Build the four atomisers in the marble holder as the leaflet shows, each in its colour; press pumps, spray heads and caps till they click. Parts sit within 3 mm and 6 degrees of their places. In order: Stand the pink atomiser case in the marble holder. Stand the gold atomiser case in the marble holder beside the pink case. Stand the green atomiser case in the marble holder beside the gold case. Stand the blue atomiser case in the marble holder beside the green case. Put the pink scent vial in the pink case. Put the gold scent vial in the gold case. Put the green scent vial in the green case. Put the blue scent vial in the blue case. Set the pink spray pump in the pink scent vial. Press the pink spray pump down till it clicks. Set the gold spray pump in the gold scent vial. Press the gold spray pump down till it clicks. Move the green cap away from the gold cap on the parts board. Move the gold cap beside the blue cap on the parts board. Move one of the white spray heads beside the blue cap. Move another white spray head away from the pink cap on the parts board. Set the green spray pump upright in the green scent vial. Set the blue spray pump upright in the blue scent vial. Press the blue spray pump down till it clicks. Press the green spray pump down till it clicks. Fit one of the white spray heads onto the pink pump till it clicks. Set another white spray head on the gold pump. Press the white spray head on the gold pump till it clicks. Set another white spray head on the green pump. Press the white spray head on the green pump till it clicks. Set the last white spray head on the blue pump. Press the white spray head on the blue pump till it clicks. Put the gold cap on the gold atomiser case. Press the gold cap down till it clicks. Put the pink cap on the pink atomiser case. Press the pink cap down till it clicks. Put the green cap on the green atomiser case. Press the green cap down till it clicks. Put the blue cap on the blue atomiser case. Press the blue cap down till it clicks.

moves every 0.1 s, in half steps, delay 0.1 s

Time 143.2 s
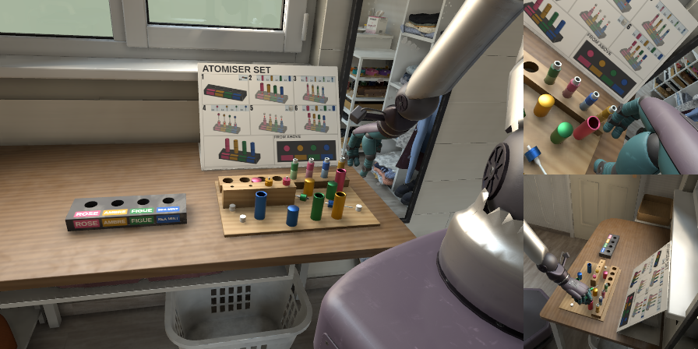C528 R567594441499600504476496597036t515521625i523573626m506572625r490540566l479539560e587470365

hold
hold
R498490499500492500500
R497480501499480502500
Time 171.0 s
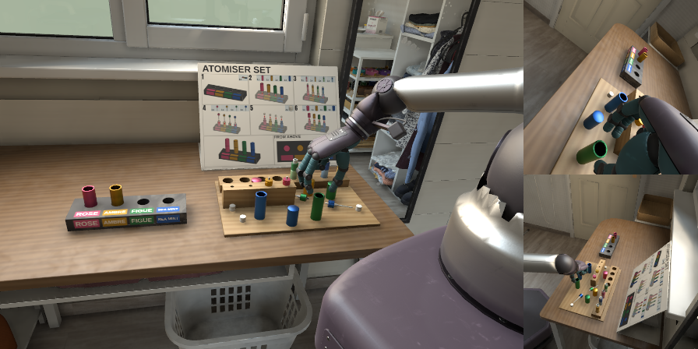C528 R540598416496600499401496485037t515520624i523573625m506573625r490540566l478539560e629523365

R499528497
R499514497500500500500
hold
hold
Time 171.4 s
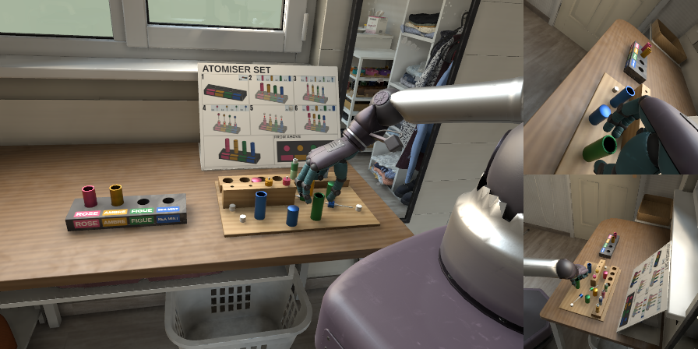C528 R540603416496600499401496485037t515520624i523573625m506573625r490540566l478539560e629525366

hold
Rt500506500i500494500m500494500
Rt500512500i500488500m500488500
Ri500488500
Rt500503499i500498499m500498499
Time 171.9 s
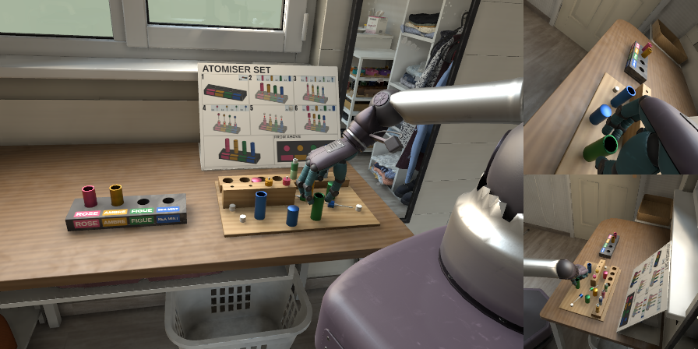C528 R540603416496600499401496485020t515529625i524564626m506563626r490540566l478539560e629525366

Rt501509497i499497498m500497498r500501498l501500498
Rt502517495i499494498m500494497r500500497
R501494498t502519495i499491498m500491497l501500497
R499476497500502500500t502516495r500500497e505490493
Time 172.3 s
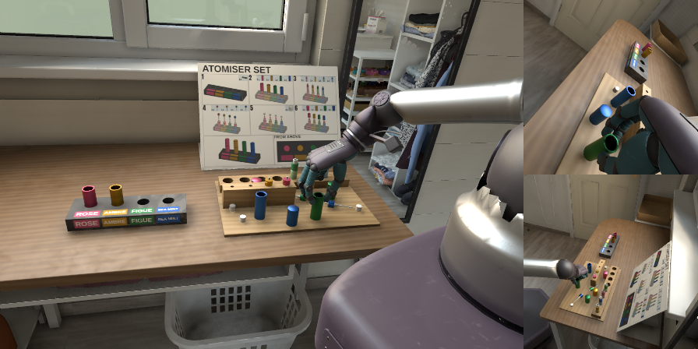C528 R540603416496600499401496485017t515532624i524564625m506564625r490540563l479539557e629525366

R494454498500506500500t501517495i498489497m499490497r500500497l501500498e502476494
R470430498500514500500r500500497l500500498e496456498
R444418498500524500500r500500497l500500498
R414426497500532500500
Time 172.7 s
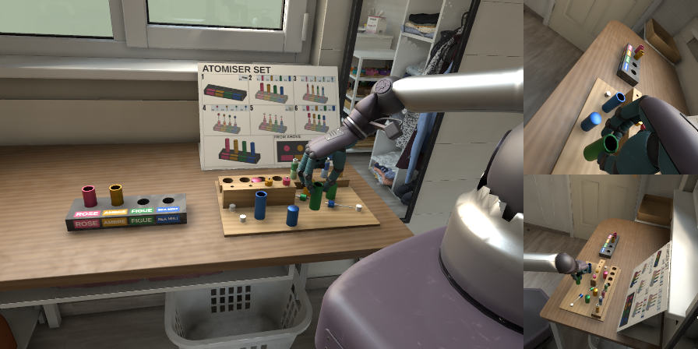C528 R536592417496600499400496493017t515531624i523563625m506562625r490540560l479540555e628518365

R393440495500536500500t502518494r500501497l500501498
R379458493500540500500
R374470493502542501500
R374480493502544501500i499491497r499501499l500501498e377390536
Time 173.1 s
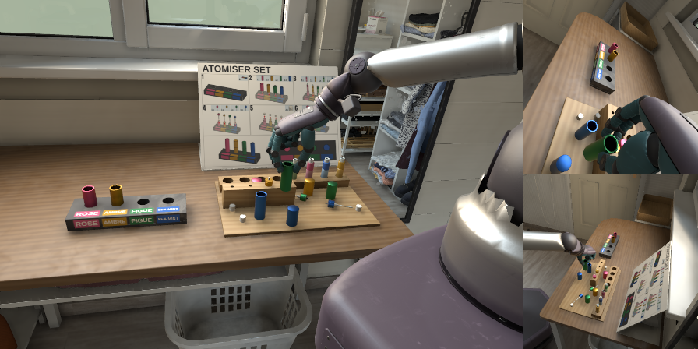C528 R515584416496600500402496517017t515531624i523563625m505562625r491541558l479540553e615500372

R375488496500544500500e348382528
R376494494500544500500e316374512
R380498496502544501500r500501499l500501499e290374491
R391498496502540501500
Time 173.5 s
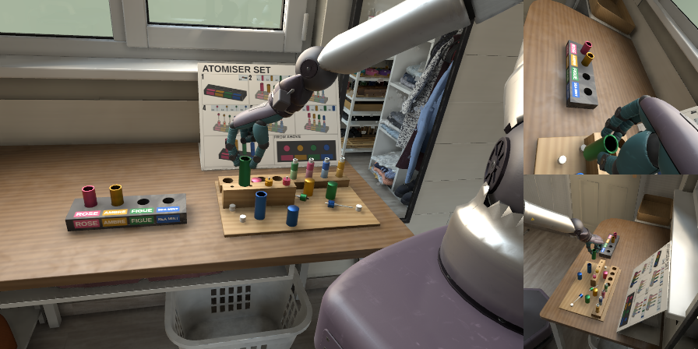C528 R493583415497600501410497543017t515531624i523563625m506562625r490542557l478542551e584479375

R400500498502536501500
R409500499502534501500
R411502498502532501500
R411504498502532501500
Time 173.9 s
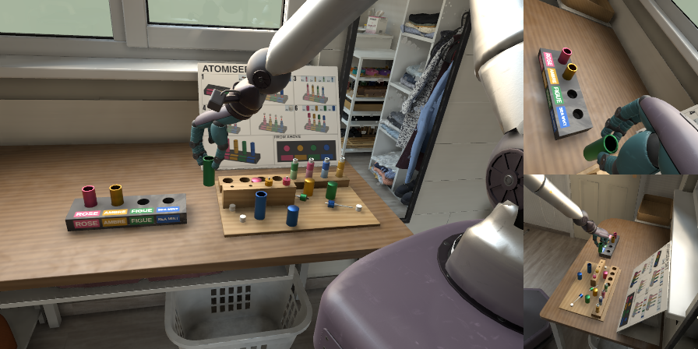C528 R475584415497600501421497561016t515531624i523563625m506562625r490542556l478542551e549467366

R407510499502532501500
R396516498503534499500
R388524497503536499500
R386532496503534499500
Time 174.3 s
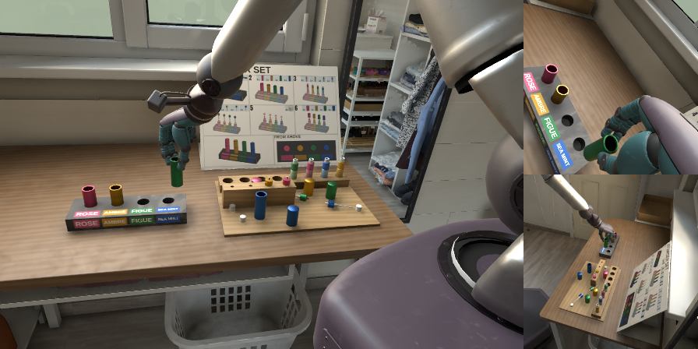C528 R457586415497600502436496576016t515531624i523563625m506562625r490542556l478542551e519470352

R402540494503530499500
R436544496503520499500
R469540497500512500500
R491524500500506500500
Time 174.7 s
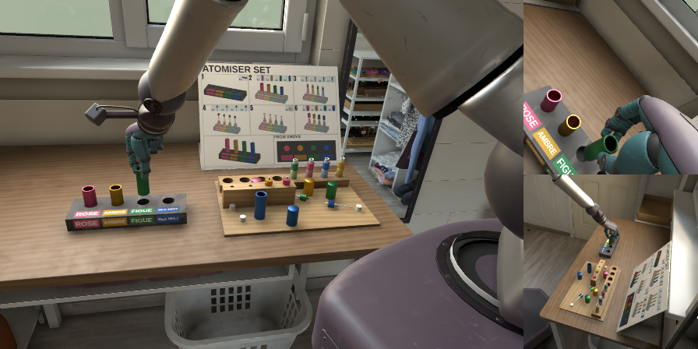C528 R443593415497600504447496585016t515531624i523563625m506562625r490542556l478542551e502480344

R500510500
hold
hold
hold
hold
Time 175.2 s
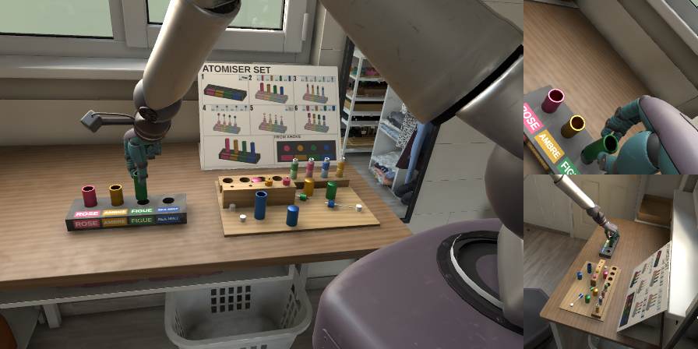C528 R442595415498600504448496585016t515531624i523563625m506562625r490542556l478542551e500481343

R504500500
R506500501
hold
hold
hold
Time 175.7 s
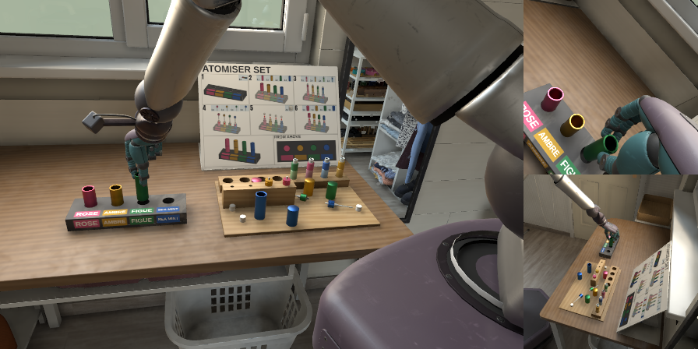C528 R443595415498600504448496585016t515531624i523563625m506562625r490542556l478542551e500481343

hold
R503500499
R503506497
R502510496
R502512496
R501510498
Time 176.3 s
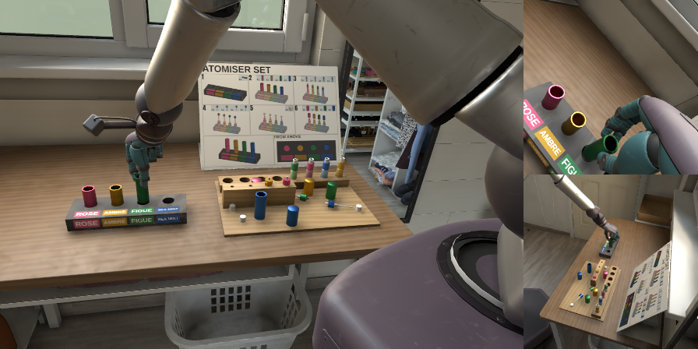C528 R443597415498600504448496585016t515531624i523563625m506562625r490542556l478542551e499483343

R503510499
R503512499
R503512499
R503512499
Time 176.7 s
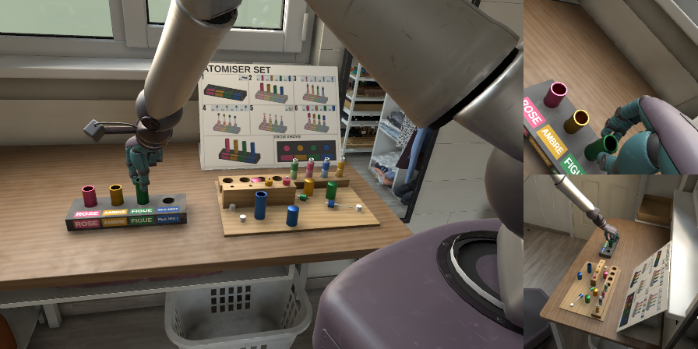C528 R443599415498600504448496585016t515531624i523563625m506562625r490542556l478542551e498484343

R503512499
R503512499
R503512499
R503510499
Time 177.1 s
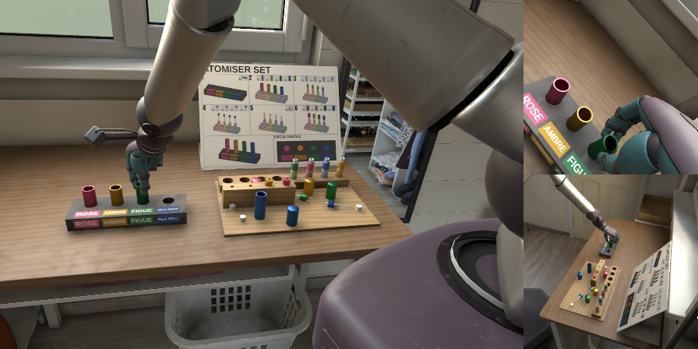C528 R443602415498600504448496585016t515531624i523563625m506562625r490542556l478542551e497486343

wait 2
Rt501517494m500492496r500501500
Rt500508498i499496499m500496499
Rt500499500i500501500m500501500r500499500
Rt500498500i500502500m500502500r500499500
Rt500496500i500504500m500504500
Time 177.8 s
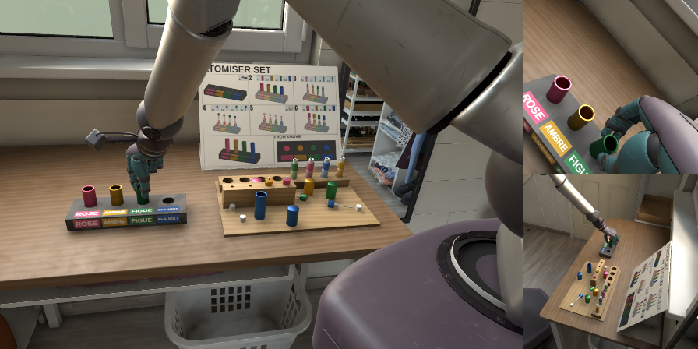C528 R443603415498600504448496585020t514529624i523565625m506564625r490542556l478542551e497487343

Rt500491500i500509500m500510500r500499502l500499502
Rt501492500r500499503l500499503
Ri500505500m501506500r500499507l501498506
Rr500499506l501499503
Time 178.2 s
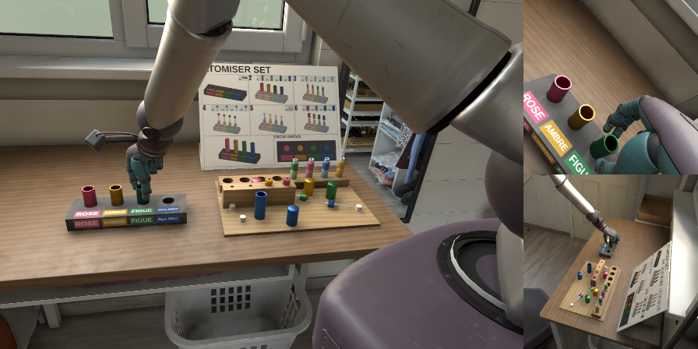C528 R443603415498600504448496585037t515521624i523573625m506573625r490541560l478541554e496487343

hold
Rr500500502l500500502
R502496501r500500502
hold
R502482501r500500502l500500502
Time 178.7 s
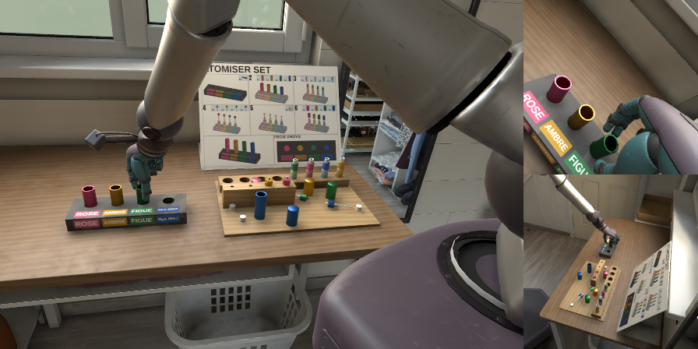C528 R443603415498600504448496585038t515520624i523573625m507573625r490540565l478540557e497487343

R503462499
R516436498500498500500
R536414498l501499501
R568412499501496498500
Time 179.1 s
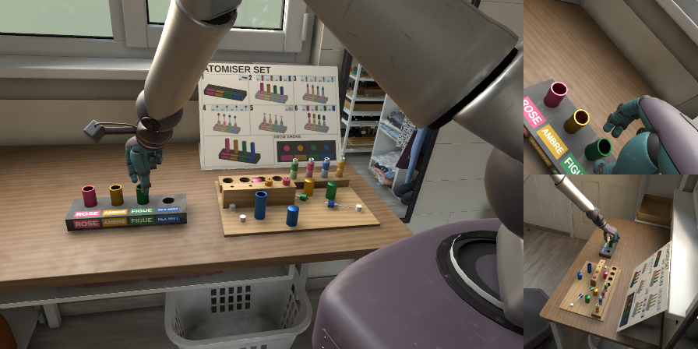C528 R444595415498600504448496585038t515520624i523573625m507573625r490540566l478540559e502479343

R598428499500494500500
R621452498500492500500
R632472497500492500500
R635484495500492500500
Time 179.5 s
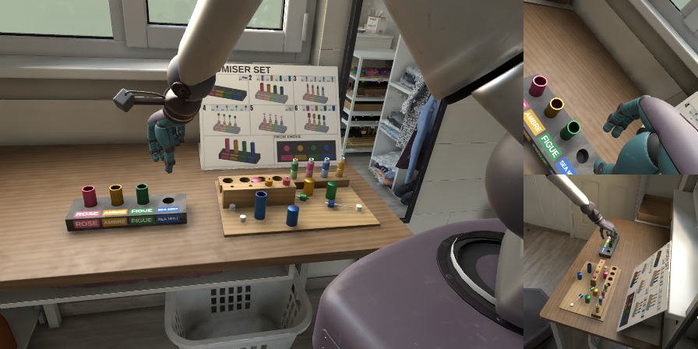C528 R462583415498600504445495583038t515520624i523573625m507573625r490540566l479539560e517466344

R637494496498492499500
R636504498498492499500
R636512498498492499500
R630524498e569492532
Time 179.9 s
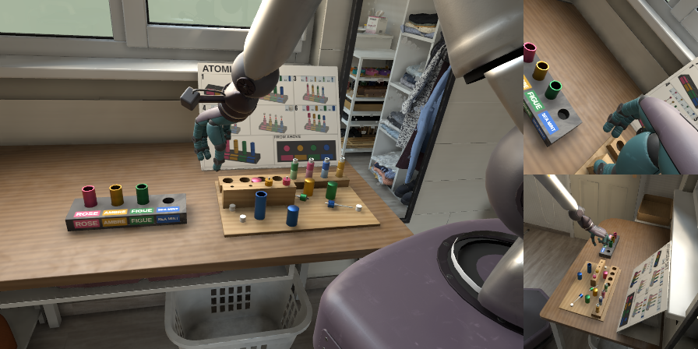C528 R486583414498600504441496580038t515520624i523573625m507573625r490540566l479539560e533459349

R623534497499494502500e551504533
R597544497e526514535
R562546498500496500500e502522536
R529538499
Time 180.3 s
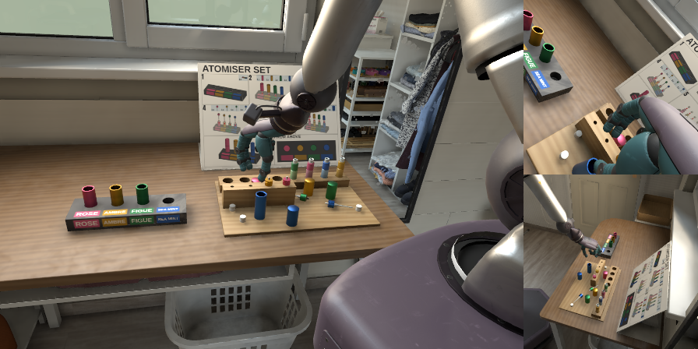C528 R506589414497600503438495578038t515520624i523573625m507573625r490540566l479539560e539461355

hold
hold
hold
hold
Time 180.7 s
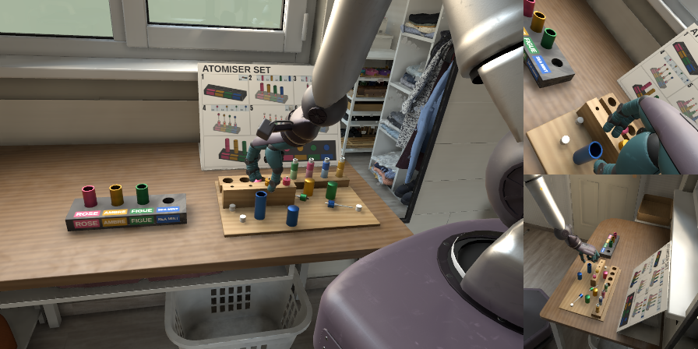C528 R508593414498600504437496578038t515520624i523573625m507573625r490540566l479539560e538463357

hold
hold
R499498497
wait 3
R502512501
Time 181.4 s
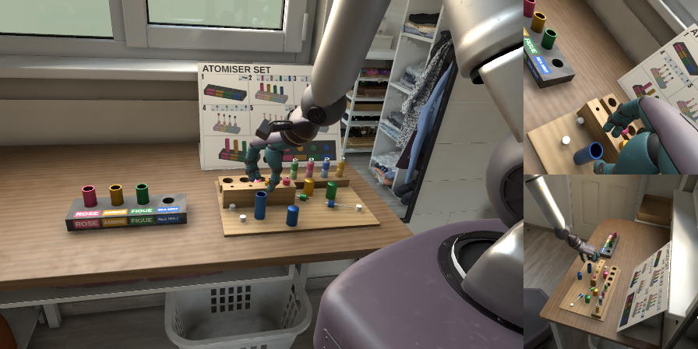C528 R508593414498600504437496578038t515520624i523573625m507573625r490540566l479539560e538463357

R502526501
R503540499
R503542499499500502500
R503538499
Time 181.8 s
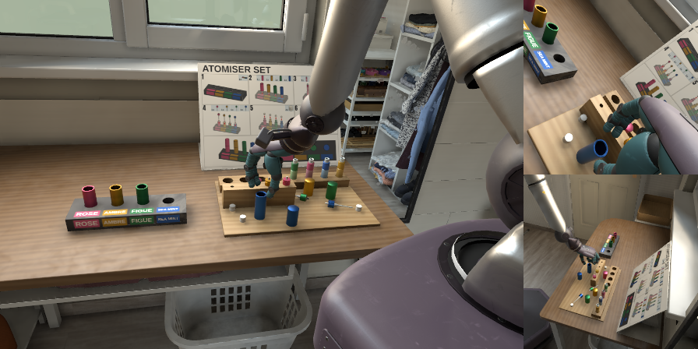C528 R508599414497600503437496578038t515520624i523573625m507573625r490540566l479539560e534467360

R503528499
hold
R501504498
hold
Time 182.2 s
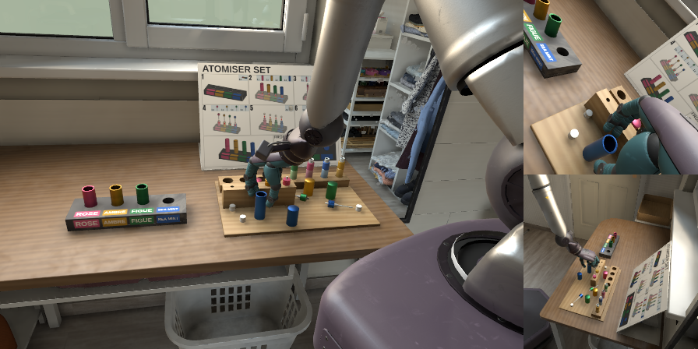C528 R508603414497600503438496578038t515520624i523573625m507573625r490540566l479539560e532470363

hold
Rt500511500i500488500m500488500
hold
Rt500511500i500489500m500489500
Rt500504499i500498499m500498499r500500499
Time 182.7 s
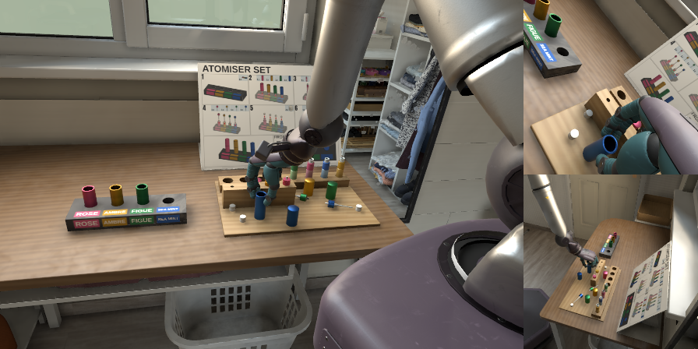C528 R508603414497600503438496578020t515528625i524563626m507563626r490540566l479539560e532470363

Rt501511497i499496498m499497498r500500497l500500498
R503500499t502518494i499492497m499493496
R503488499t502518494i498491497r500500497l501500497
R503468499t502518495i498489497m500491497r500500497
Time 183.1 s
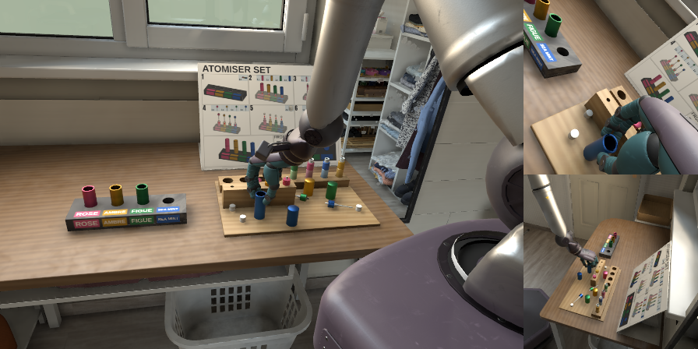C528 R508602414497600503438496578017t515531624i524564625m506562625r490540563l479539557e532470363

R487444501500502500500t501511497i498491497m500495498r500500497l501500497
R462426501500506500500r500500497
R431428503500508500500i499491498r500500497l500500498
R402442505500512500500i499492498m500496499r500500497l500500498
